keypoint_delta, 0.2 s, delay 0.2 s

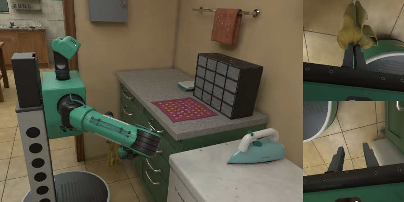R -93 874 1119, 0 100 0, 94 0 33, 40. L -291 1023 1628, 0 100 0, 39 0 -92, 4. Base. Camera 1485, 2 38 93, 100 -5 0

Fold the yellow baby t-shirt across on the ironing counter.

R500461500 L500461499499500505502500496 B500500500
